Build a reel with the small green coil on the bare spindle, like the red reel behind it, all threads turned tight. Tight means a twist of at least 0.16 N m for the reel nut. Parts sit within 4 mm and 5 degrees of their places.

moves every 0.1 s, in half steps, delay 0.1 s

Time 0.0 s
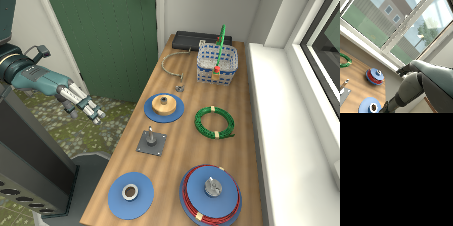C548 R449573315543588482577453457096t515488623i521606624m504606625e459477305

hold
Rm500498500
Ri498500500m500481499
Ri496500500m500456485
Ri495500500m501445462
Rm502459456
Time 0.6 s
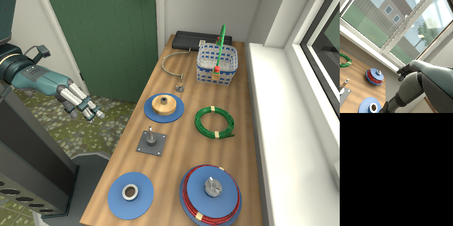C548 R449573315543588482577453457086t515488623i518605624m504573618e459477305

Ri498500500
Rm501496487
Rm501498493
Rm500500495
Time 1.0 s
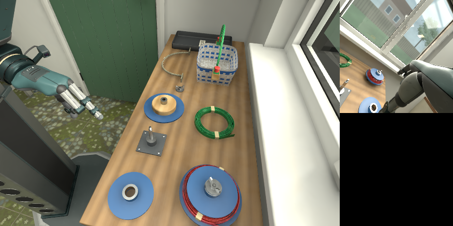C548 R449573315543588482577453457072t515488623i516605624m506544578e459477305

R500504500
R500516500e500516500
R500532500e500532500
R500546500e500546500
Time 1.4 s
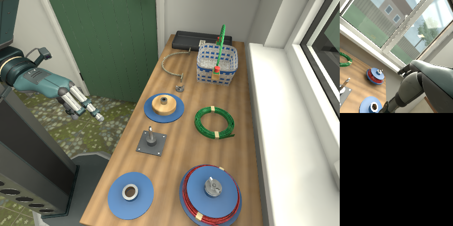C548 R449576315543588482577453457072t515488623i516605624m506544575e459479305

R500552500e498552501
R500548500e500546500
R500540500e500540500
R500538500e500538500
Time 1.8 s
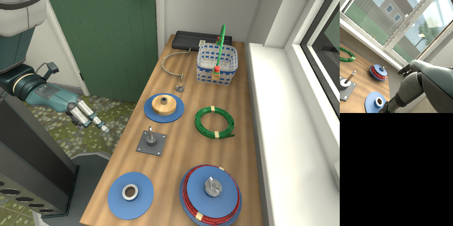C548 R449586315543588482577453457072t515488623i516605624m506544574e459489305

R500538500e500538500
R500540500e500538500
R500534500e500534500
R500532500e500532500
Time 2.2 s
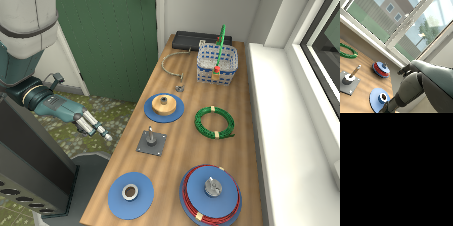C548 R449595315543588482577453457072t515488623i516605624m506544574e459499305

R500524500e502526499
R500512500e502516499
hold
hold
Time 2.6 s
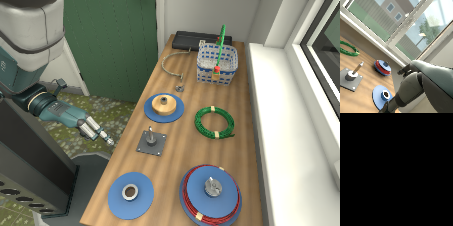C548 R449598315543588482577453457072t515488623i516605624m506544574e459502305

hold
hold
R513508520509496499500t500505501i499495501
R528514539518492495500t500512501i499489501
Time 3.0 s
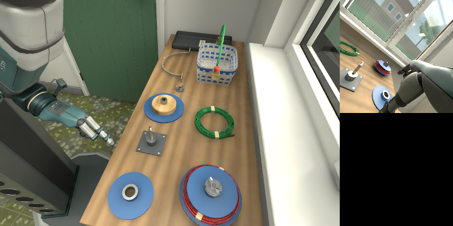C548 R449598315543588482577454457072t515488623i516605624m506544574e459502305

R541516555524488493500t500513501i500487501
R546520566530486495500t500513500i500487500
R549522571531486496500t500512500i500487500
R552522571534488497500t500513500i500487500
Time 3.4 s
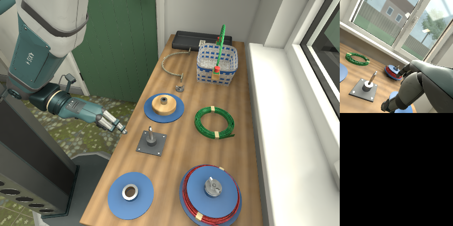C548 R458602328547588503579459455048t515504624i515589625m506544574e464501318

R553522573533490500500t500504500i500497500
R554522575534490501500t500514499i501488499m500500498
R556522578535492503500t500503500i500496500m501500500
R556522578535494506500t500503500
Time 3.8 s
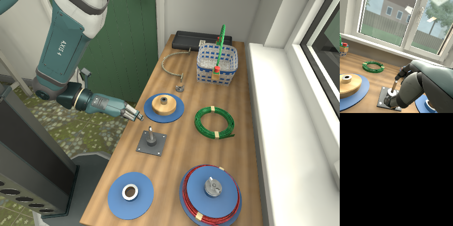C548 R471608346546583531583472452027t515517624i516575625m506544573e469498339

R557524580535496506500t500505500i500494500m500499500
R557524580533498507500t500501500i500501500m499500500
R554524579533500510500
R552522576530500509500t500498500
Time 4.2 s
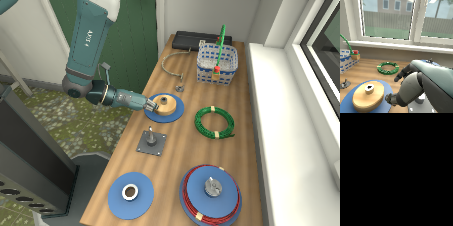C548 R481612362542576549585486449025t515519624i515574625m506543574e469496350

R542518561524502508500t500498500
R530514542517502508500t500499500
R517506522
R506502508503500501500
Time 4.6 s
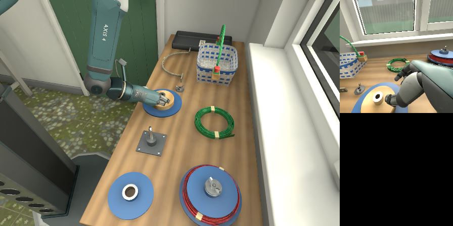C548 R490615374538570561585500447028t515517624i515577625m506544574e467496360

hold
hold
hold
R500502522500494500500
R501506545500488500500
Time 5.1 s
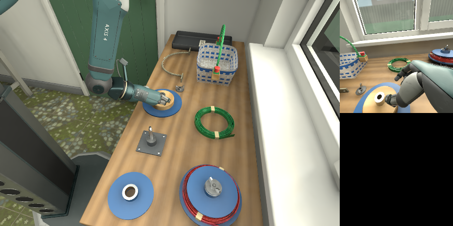C548 R490615374538569561585500447028t515517624i515577625m506544574e467496361

R500518550500488500500
R500530543500490500500t500506500i500495500
R499534524500494500500t500512500i500489500
R499528510t500512500i500489500
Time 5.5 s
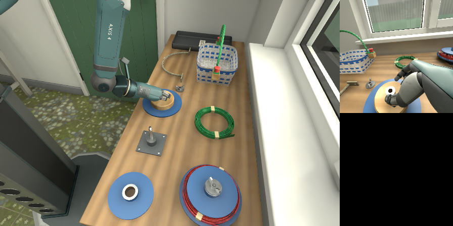C548 R490619383533569564589500454027t515518624i515576625m506544574e465499367

R499516503t500510500i500489500
Rt500502499i500497499
Rt500507498i501493498m501500497
Rt501513495i502487495
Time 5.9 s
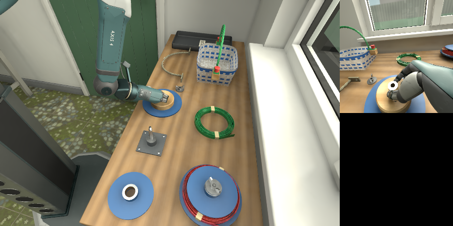C548 R490623385533569564589500455012t515528624i515566625m506544574e464503367

Rt501514496i502487496m500500497
Rt501516496i502485496m500500497
R500494500m500500497
R500472500t501515496m500500497
R501444497m500500497
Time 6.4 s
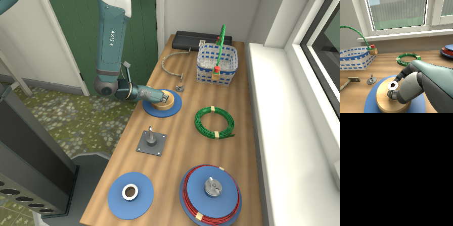C548 R490623385533569564589500455010t515529624i516565625m506544569e464502367

R497420488500502500500
R493406476500506500500t503514496m500500497
R492404459500510500500
R491414446500514500500i502485495m500500497
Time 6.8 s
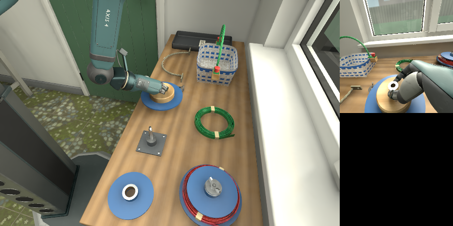C548 R489605381534570563588500452010t514530624i516565625m506544565e466483364

R486436428500518500500
R483462413500522500500
R482482404502526499500
R481494398502528499500
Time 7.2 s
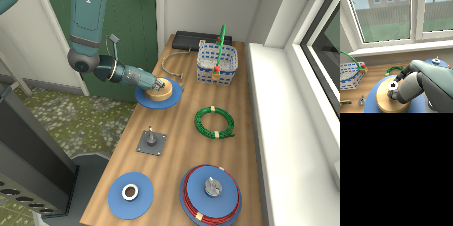C548 R487594367541570558581500442010t515529624i515565625m507544563e467475355

R479500396500530500500
R482502397500530500500
R483504406500528500500
R485508419500524500500
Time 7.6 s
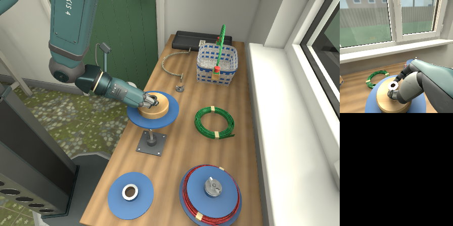C548 R483593346553569549567501426010t515529624i515565625m507544563e468477338

R488518446500516500500
R494524473500508500500
R498518489
hold
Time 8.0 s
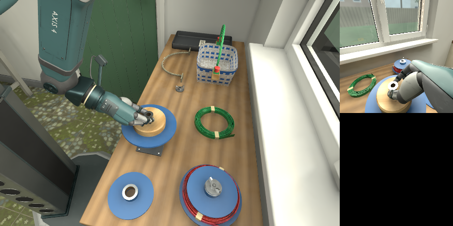C548 R481597334559569542558501418010t515529624i515565625m507544563e467482327

hold
hold
hold
R500500500
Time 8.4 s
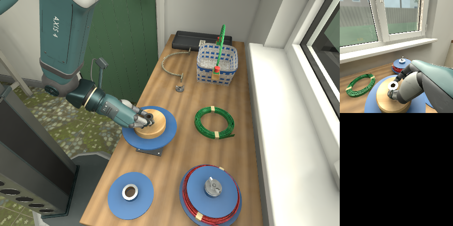C548 R481598333559569542557501418010t515529624i515565625m507544563e467483327

R501502502502500499500
R501504502503502498500
R501506502
R500508500
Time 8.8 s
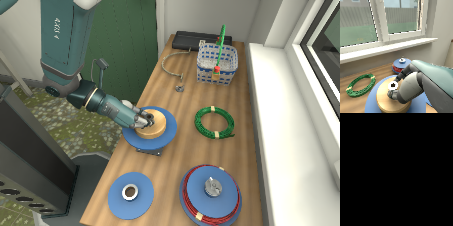C548 R482599334560568542557501418010t515529624i515565625m507544563e468484327

R500510500
R500510500
R500510500
R500510500
